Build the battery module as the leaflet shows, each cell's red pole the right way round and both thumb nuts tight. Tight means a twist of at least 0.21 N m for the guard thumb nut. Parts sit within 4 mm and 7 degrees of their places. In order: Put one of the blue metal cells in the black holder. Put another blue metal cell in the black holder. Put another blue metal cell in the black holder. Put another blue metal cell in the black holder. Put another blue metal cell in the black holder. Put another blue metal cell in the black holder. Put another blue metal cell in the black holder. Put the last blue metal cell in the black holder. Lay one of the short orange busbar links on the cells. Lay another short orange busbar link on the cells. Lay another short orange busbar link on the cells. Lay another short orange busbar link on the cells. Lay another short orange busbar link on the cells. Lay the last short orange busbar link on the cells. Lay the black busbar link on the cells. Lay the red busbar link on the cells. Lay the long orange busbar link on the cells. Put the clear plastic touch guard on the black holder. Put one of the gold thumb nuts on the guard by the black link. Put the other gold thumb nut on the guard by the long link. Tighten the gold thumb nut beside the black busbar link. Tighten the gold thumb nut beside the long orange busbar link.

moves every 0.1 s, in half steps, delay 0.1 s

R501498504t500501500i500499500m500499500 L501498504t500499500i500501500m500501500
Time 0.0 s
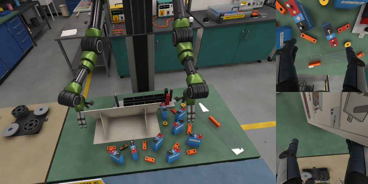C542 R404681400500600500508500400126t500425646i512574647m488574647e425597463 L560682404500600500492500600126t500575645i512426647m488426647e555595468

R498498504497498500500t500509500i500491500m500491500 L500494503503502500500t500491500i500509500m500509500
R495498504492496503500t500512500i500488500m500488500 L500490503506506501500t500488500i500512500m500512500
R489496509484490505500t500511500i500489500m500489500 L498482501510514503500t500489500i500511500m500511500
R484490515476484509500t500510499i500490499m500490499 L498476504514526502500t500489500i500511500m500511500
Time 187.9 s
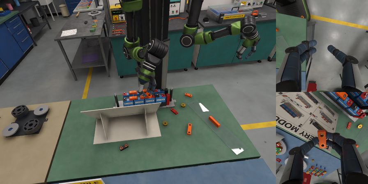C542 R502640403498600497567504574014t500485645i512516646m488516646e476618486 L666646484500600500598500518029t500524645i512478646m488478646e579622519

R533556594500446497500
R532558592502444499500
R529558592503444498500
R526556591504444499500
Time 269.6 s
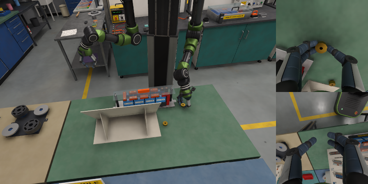C542 R401646485500600499600500504028t500477645i512522646m488522646e480622538 L565708438499600500546500411023t500520644i512480646m488480646e590619526

L501486502i500509497
L500464503
L500434503t500489497
L495402504m500510497
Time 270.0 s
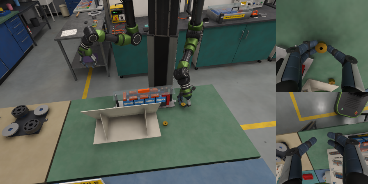C542 R401646485500600499600500504028t500477645i512522646m488522646e480622538 L565704438499600500546500411023t500520644i512481646m488480646e590618528

L492376506
L486360511t500488496i500510497m500511497
L481352515t500486495i500511497m500513496
L473352521502498499500
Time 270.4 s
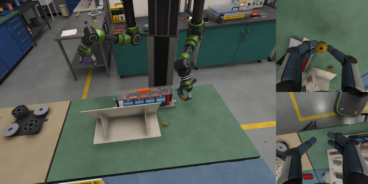C542 R401646485500600499600500504028t500477645i512522646m488522646e480622538 L563684439499600499546500411022t500520645i512481646m488480646e594617531

L463352524
L450362534i500511496
L438376541
L427410547
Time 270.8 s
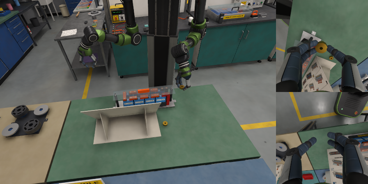C542 R401646485500600499600500504028t500477645i512522646m488522646e480622538 L556663443500600499546500411022t500520645i512481646m488480646e598617529

L425454546
L434500542
L452534530
L472546519
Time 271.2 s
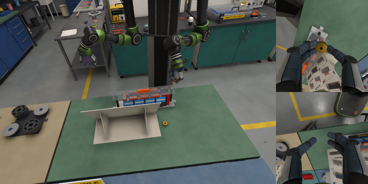C542 R401646485500600499600500504028t500477645i512522646m488522646e480622538 L546659449500600500546500411022t500520645i512481646m488480646e601618522

L485540510
L494524505
hold
L501504502
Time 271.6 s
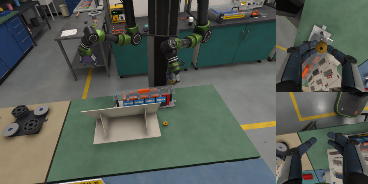C542 R401646485500600499600500504028t500477645i512522646m488522646e480622538 L544664450500600500546500411022t500520645i512481646m488480646e602618521

hold
hold
hold
L501506502
L501512502
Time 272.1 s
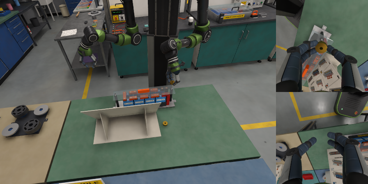C542 R401646485500600499600500504028t500477645i512522646m488522646e480622538 L544664450500600500546500411022t500520645i512481646m488480646e602618521

L500524500
L500530500
L500530500500498500500
L501526502
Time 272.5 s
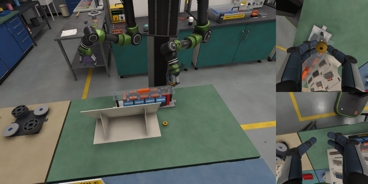C542 R401646485500600499600500504028t500477645i512522646m488522646e480622538 L544668450500600500547500411022t500520645i512481646m488480646e602618521

L501516502
hold
hold
hold
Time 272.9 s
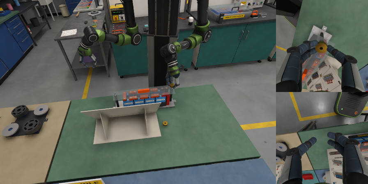C542 R401646485500600499600500504028t500477645i512522646m488522646e480622538 L544670450500600500547500412022t500520645i512481646m488480646e602618521

hold
L501502502
L500504500
L500508500
L500510500
L501512502
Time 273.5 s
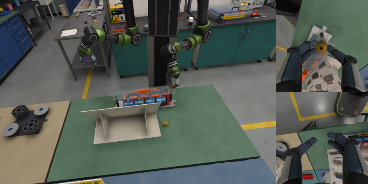C542 R401646485500600499600500504028t500477645i512522646m488522646e480622538 L544671450500600500547500412022t500520645i512481646m488480646e602618521

L501512502
L501512502
L501512502
L501512502
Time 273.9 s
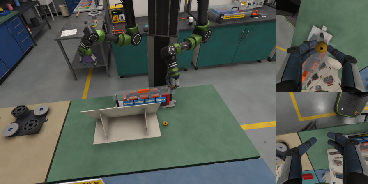C542 R401646485500600499600500504028t500477645i512522646m488522646e480622538 L544674450500600500547500412022t500520645i512481646m488480646e602618521

L501512502
L501510502
hold
L501498502
